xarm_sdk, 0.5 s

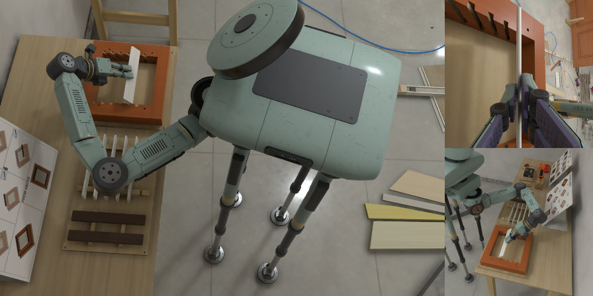R 552 -92 89, -51 -58 -63, -68 -19 71, 5. Base. Camera 46 741 1451, 8 -44 -89, -95 -31 7
arm.set_servo_cartesian([552.5, -92.3, 88.8, 131.6, -17.4, -56.0])
arm.set_gripper_position(35)
base.move(0.0, 0.0, 0.0)

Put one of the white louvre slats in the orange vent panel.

arm.set_servo_cartesian([535.2, -98.3, 67.9, 130.9, -17.2, -55.9])
arm.set_gripper_position(0)
base.move(0.1, -0.1, 0.0)
